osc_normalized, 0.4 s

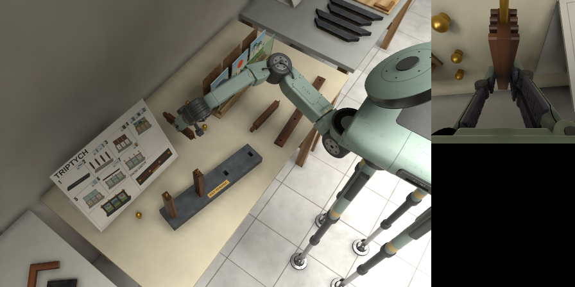R 799 260 84, 48 -8 -88, 18 98 1, 22. Base. Camera 157 883 1360, 31 -42 -85, -81 -59 0

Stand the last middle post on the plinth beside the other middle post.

[-0.280, 0.049, 0.184, 0.080, 0.430, -0.008, 0.82, 0.000, 0.000, 0.000]
